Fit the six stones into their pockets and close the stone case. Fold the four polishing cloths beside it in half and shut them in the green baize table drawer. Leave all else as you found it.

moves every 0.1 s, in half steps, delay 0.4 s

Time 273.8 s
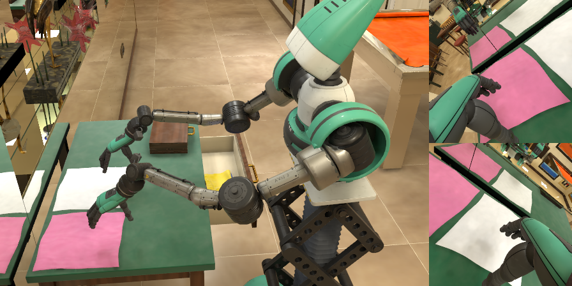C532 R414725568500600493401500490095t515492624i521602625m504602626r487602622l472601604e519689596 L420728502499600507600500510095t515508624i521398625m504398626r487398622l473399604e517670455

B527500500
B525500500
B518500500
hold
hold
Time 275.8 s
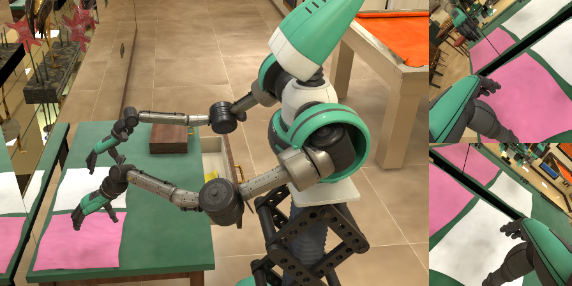C532 R403725567501600493401500490095t515492624i521602625m504602626r487602622l472601604e508689595 L409728501499600507600500510095t515508624i521398625m504398626r487398622l473399604e506670454

R497516500 L497514500
R494530503 L496526501
R492542503 L493536501
R489552503 L492544503
R487554504 L490546501
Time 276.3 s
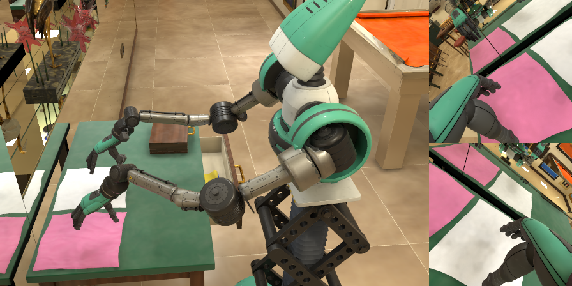C532 R403725567501600493401500490095t515492624i521602625m504602626r487602622l472601604e508689595 L409729501499600507600500510095t515508624i521398625m504398626r487398622l473399604e506670455

R490548504 L490540501501500501500
R493538501 L493530501
R496524501 L496520501
R497514500 L497512500
hold
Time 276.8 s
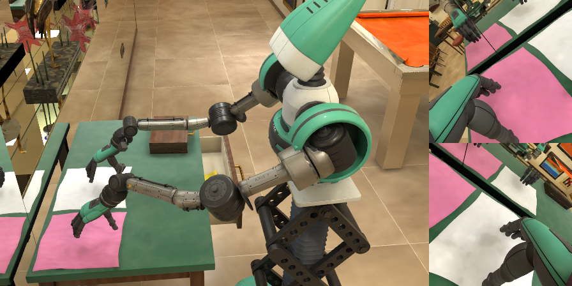C532 R400738568501600493401500490095t515492624i521602625m504602626r487602622l472601604e507688591 L407739502500600507600500510095t515508624i521398625m504398626r487398622l473399604e506673463

L500500500
hold
hold
R501500501 L500500500
R500506500 L500506500
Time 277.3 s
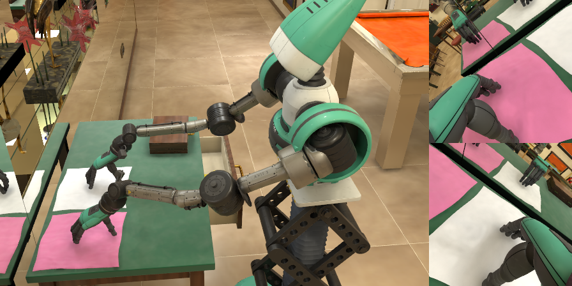C532 R399743568500600493401500490095t515492624i521602625m504602626r487602622l472601604e506687590 L406743502499600507600500510095t515508624i521398625m504398626r487398622l473399604e506673466

R500510500 L500510500
R501512499 L501512501
R501516499 L500512500
Rm501502500 L499512501
R503514500 L499514501
hold
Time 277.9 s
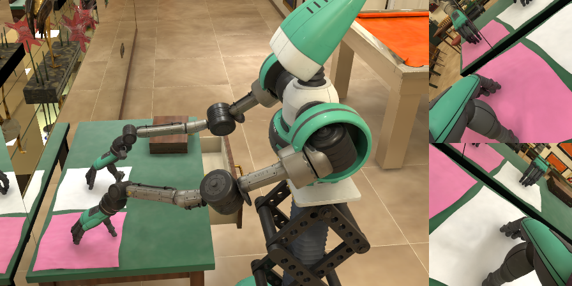C532 R399743569500600493401499490095t515492624i521602625m503601625r487602622l472601604e506688590 L406745502499600507600500510095t515508624i521398625m504398626r487398622l473399604e506673467

R500514500 L500512500m501499500
hold
Rm501502501 L500510500
Lt501498501m501498501
Rm502503501
R503512500t501500500
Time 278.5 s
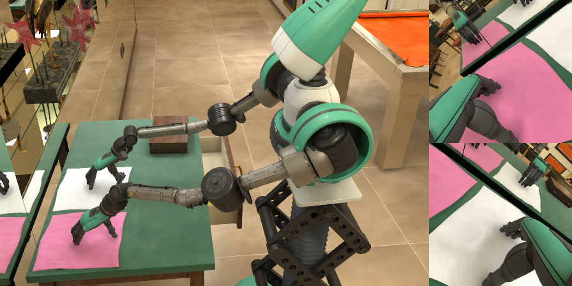C532 R399744568498600493401498490095t515491624i521602625m504601625r487602622l472601604e506688589 L406745502498600507600501510096t514509624i521398625m503399625r487398622l473399604e506673469

L500510500t502498501
Rm502503500 Lm502497500
Rm501503500
hold
hold
hold
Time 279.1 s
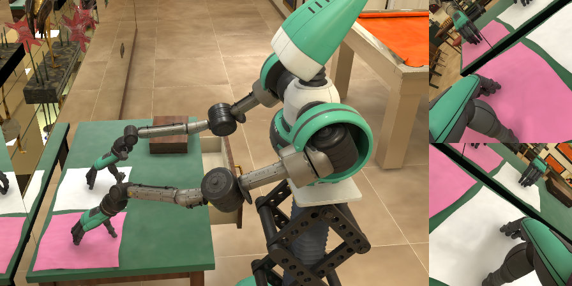C532 R399744569498600493400498490095t515492624i521602625m504602625r487602622l472601604e506688590 L406745502498600507599501510096t515509624i521398625m504399625r487398622l473399604e506673469

R499512499499500499500t500499500 L500508500500500500500m501497500
hold
Rt500499500 L499510501
R501512499500498497500t500501500i500499500m500501500r500498499l500498501 Lt500498501m499500500r500502500l500502501
Rt500508502i499498501m500498500r500495499l500496502 Lt500489503i500503501m499503501r500504500l500503501
R501510499t500518503i499493502m500494500r500495500 Lt501479504i500508502m500506501
R500510500t501522503i499491502m500493501 Lt501471504i499512503m500508501
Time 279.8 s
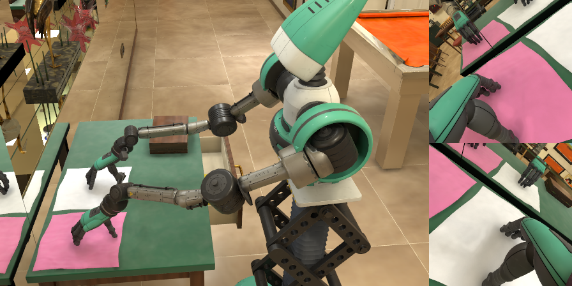C532 R399744569498600493400497491095t515491624i521602625m504601625r487602622l472601604e507688590 L406745502498600507599501510096t515509624i521398625m505397625r487398622l473399604e506673468

Rt501532502i500487502m501490501r500498500l500499501 Lt502464501i499515502m500511500
Rt502535500i500486502m500490501 L499510499t502464499i499513501m500510500
Rt502535498i500488501m500490500r500498500l500498501 Lt502468497i500510501m500507500r500502500l499498499
R494514500t502529496i500492499r500498500l500498501 L493512496t502474495i500507499m500505500r500504500l499499500
Rt502525495i500493499m500495499r500497500l500498501 Lt502479495i500506499m500505500r500505500l499500500
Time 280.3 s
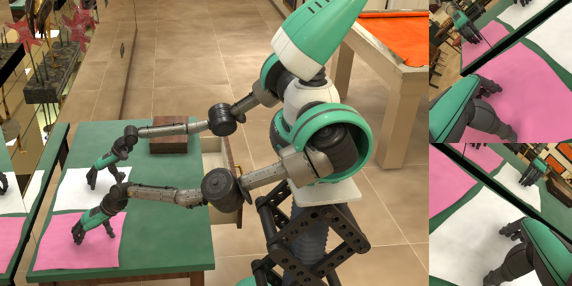C532 R399744568498600493401498490082t515499626i520594627m504598625r487597622l472598606e507688590 L406745502498600507599501510080t514499626i521407628m504400626r487402622l473405607e506673469

R494512500t501518495i500497498m500496499r500495500l500496501 Lt502476490i500518494m500519498r500507500l499503501
Rt502529489i500480494m500478497r500491500l500492502 Lt501489494i500513495m500516498
Rt500510496i500486496m500480499r500487500l500488501 Lt499511501i500500498m500504499r500502500l500501501
Rt499498501i500491498m500487500r500484500l500485501 Lt498537507i501478502m500491501r500498500
Rt498489504m500493500r500483500l500484500 Lt498541505i501475501m500487501l500498499
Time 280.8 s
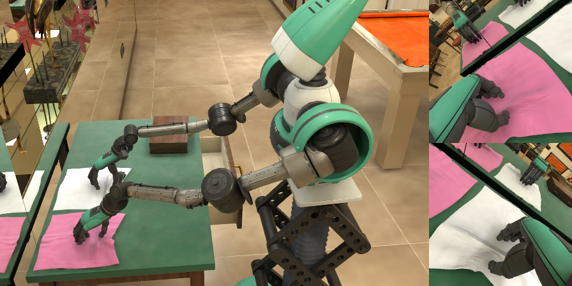C532 R399743568499600493401499490040t516527625i521578628m504586625r487593621l472594607e506688590 L406745502498600507600501510031t516463623i520423628m504413626r487406622l473406607e506673468

R504510501t499490503i500503501r500484500l500485500 Lt499530501i501482500m500486501l500498499
Rt499493502m500495500 Lt499526499
Rt500495501i500502500m500496500 Lt500521498i500498500m500498500
R504512501t500496501i500502500 Lt500519498m500501500
Rt500496501i500502501 Lt500515498i500501500
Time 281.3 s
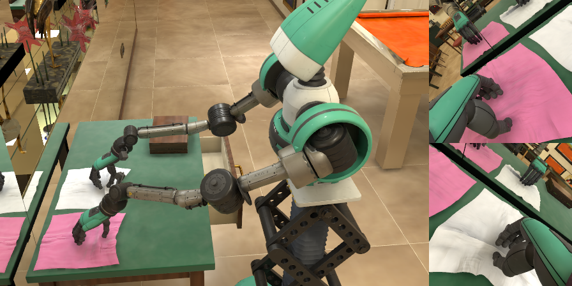C532 R399744568498600493401497490017t516536622i521566624m504570625r487571622l473573609e507688590 L405745502497600507599502510057t515483624i521411626m504411625r487408622l473409609e506673468

L503508500t500502500
Rt500495501i500503501m500500501r500502500l500502501 Lt500495501m500501500r500502500l500499500
Rt500487502i500510501m500508501r500512501l500510502 L503510500t500480503i500507501m500504501r500505500l500501500
Rt500477501i500517500m500517501r500518501l499519501 Lt501466501i499515500m500509500
R504512501t500475501i500518500m500518501r500522500l500519499 Lt502456498i499519500m500512500
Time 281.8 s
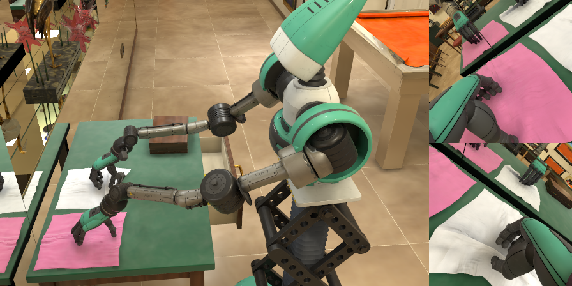C532 R398744568497600493401497490024t515530623i521569625m504569625r487564622l473566609e507688590 L406745502497600507599502510087t515509622i521408625m504406625r487408622l473409609e506673468

Rt499474500m500519500r500516499l501512498 Lt502460496i499514498m500512499r500502500l500502501
Rt499478498m500515499l501508498 L496512496t501503499i501488500m500497501r500497500l499500500
Rt499480498m500511499 L493510496t500518499i501483500m500493501l500497499
R497504500500500500500t499483498m500503500 L497504500500500500500t500525499l500497499
Rt499485498m500498500 Lt499523499m500495500
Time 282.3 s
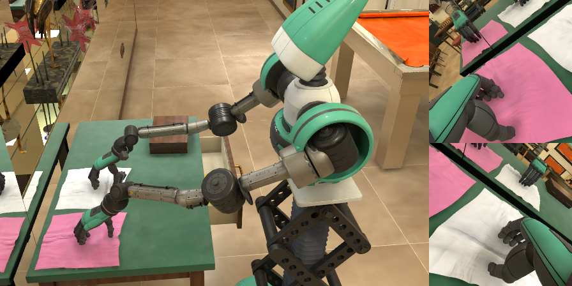C532 R399743568498600493401497490060t516513625i521589626m504586625r487588622l472588610e507688590 L407745502499600507600501510044t515481625i520427625m504416625r487413622l473410609e506673468

Rm500497501 Lt500517498m500495500
Rt500504501 Lt500502500m501496500
Rt500510502m501496501 Lt500494501
Rt501510502m501495501 Lt500492501
Rt501507501m500498500r500498500l499500500 Lt500494501m501497501
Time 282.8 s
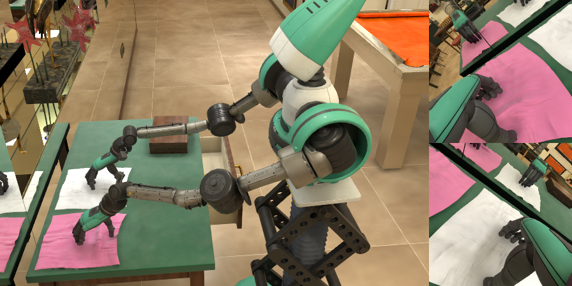C532 R398744568498600493401497490085t515492622i521590626m504594625r487591622l473590609e506688590 L406745502498600507599501510079t515504623i521410625m503411625r487410622l473408608e506673468

Rt501520501i500492500m500494500r500497500l499499500 Lt500495500
Rt502532498i500485499m500491499r500497500 Lt500495500
Rt502532497i500486499m500491499r500497500l500499500 Lt500496500
R497508500t501524497i500490499m500492499r500494500l500497499 L499508501
Rt500510498i500492499m500489500r500489500l499492499
